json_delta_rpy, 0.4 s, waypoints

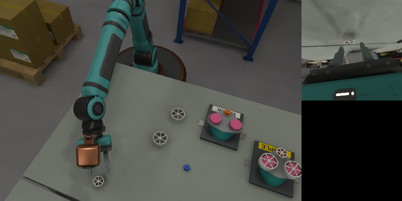R 958 -49 52, 70 19 -69, -26 97 0, 49. Camera 1244 164 884, -59 -6 -80, -11 99 0

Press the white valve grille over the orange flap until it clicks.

{"arm": {"position": {"x": 6.6, "y": -5.8, "z": -4.6}, "rotation": {"roll": -0.1, "pitch": -0.2, "yaw": -0.3}}}
